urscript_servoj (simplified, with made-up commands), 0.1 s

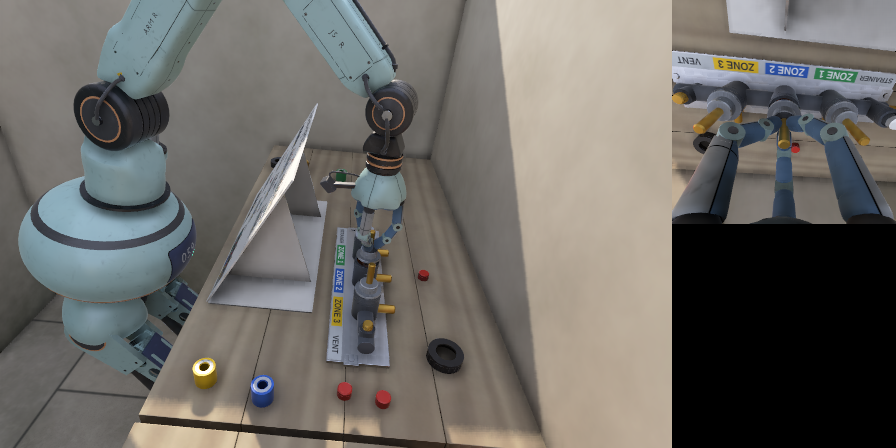R joints 13 21 105 3 44 -80, 446 -103 107, 0 0 -100, 42 91 0, 6, tips 0 -11 145, 10 6 146, -9 5 146. Torso joints 234. Base. Camera 370 -713 521, 1 85 -53, 100 4 8
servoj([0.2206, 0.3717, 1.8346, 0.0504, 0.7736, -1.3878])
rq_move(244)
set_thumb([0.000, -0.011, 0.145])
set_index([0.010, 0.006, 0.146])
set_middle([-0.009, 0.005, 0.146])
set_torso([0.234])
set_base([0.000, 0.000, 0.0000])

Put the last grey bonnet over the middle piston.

servoj([0.2198, 0.3866, 1.8421, 0.0516, 0.7506, -1.3887])
rq_move(255)
set_thumb([0.000, 0.002, 0.138])
set_index([-0.008, -0.005, 0.134])
set_middle([0.010, -0.005, 0.133])
